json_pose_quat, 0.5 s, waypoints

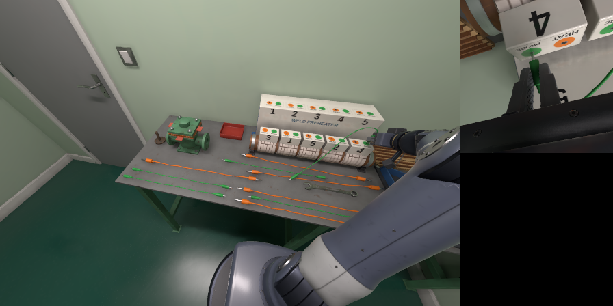R 594 -311 1021, 78 1 -63, 0 100 1, 11. Base. Head 12 48. Camera 18 169 1453, 65 14 -74, 21 -98 0
{"arm": {"position": [0.594, -0.311, 1.021], "rotation": [0.431, 0.001, 0.902, 0.006], "gripper": 0.011}, "base": [0.000, 0.000, 0.000], "head": [0.209, 0.838]}

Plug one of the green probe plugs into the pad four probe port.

{"arm": {"position": [0.594, -0.311, 1.013], "rotation": [0.428, -0.002, 0.904, 0.002], "gripper": 0.000}}
